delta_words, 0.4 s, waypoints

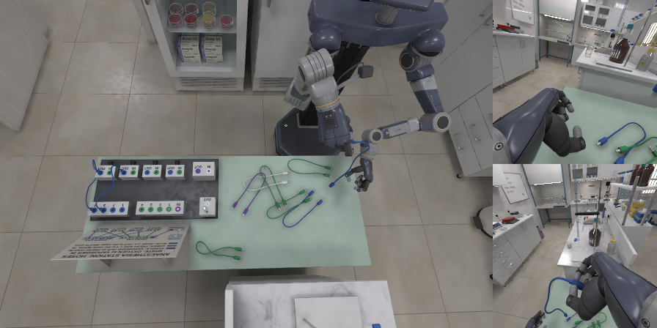R 315 629 303, 64 77 -8, -11 0 -99, 2, tips 18 34 106, 18 57 108, 7 45 62, -10 43 56, -22 42 51. L 515 1095 323, -62 64 -46, -49 14 86, 17, tips 17 -25 107, 17 -69 108, 6 -44 74, -10 -40 66, -22 -39 59. Base. Camera 1963, 4 93 36, 100 -4 0

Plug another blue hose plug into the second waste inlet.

R right 0 close 2t501508497i502492496m500500500r500499500l500500500 L right 0 close 1t500500500i500500500m500500500r500500499l500500500 B500500500
